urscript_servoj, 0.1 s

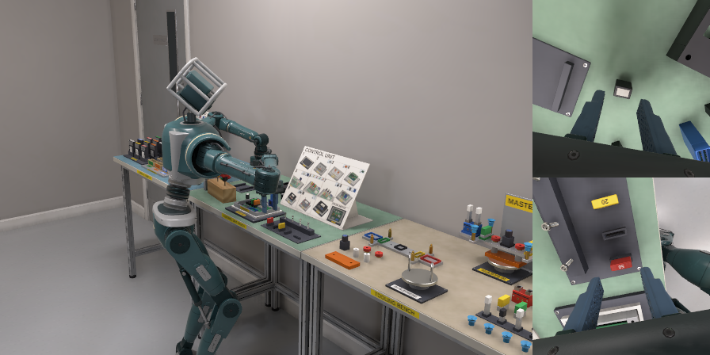R joints 75 64 -84 137 -100 89 -35, 307 -217 79, 0 1 -100, -95 -31 0, 45. L joints 94 56 -105 113 -93 78 -93, 415 239 64, 0 0 -100, 49 -87 0, 39. Torso joints 405. Base. Camera -420 -2356 880, 30 91 -28, 95 -32 0
servoj([1.3088, 1.1151, -1.4641, 2.3915, -1.7435, 1.5604, -0.6187]) # right
rq_move(151) # right
servoj([1.6338, 0.9721, -1.8405, 1.9680, -1.6196, 1.3587, -1.6312]) # left
rq_move(164) # left
set_torso([0.405])
set_base([0.000, 0.000, 0.0000])

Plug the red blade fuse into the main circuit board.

servoj([1.3008, 1.1286, -1.4697, 2.3913, -1.7553, 1.5557, -0.6308]) # right
servoj([1.6343, 0.9715, -1.8406, 1.9689, -1.6204, 1.3595, -1.6295]) # left
set_base([0.000, 0.000, -0.0001])
